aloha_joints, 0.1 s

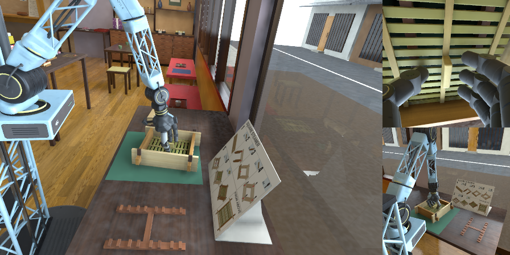R joints 10 36 13 127 -27 3 -46, 632 44 71, 24 11 -96, 28 94 18, 47, tips 0 -40 177, 30 31 178, 0 30 178, -30 31 178. Torso joints 544. Camera 479 -937 663, 23 86 -45, 97 -21 9
[0.177, 0.634, 0.236, 2.219, -0.475, 0.060, -0.797, 0.31, 0.000, -0.040, 0.177, 0.030, 0.031, 0.178, 0.000, 0.030, 0.178, -0.030, 0.031, 0.178, 0.544]

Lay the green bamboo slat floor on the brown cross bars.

[0.239, 0.591, 0.303, 2.226, -0.471, 0.106, -0.807, 0.31, 0.000, -0.039, 0.178, 0.030, 0.031, 0.178, 0.000, 0.031, 0.178, -0.030, 0.031, 0.178, 0.544]
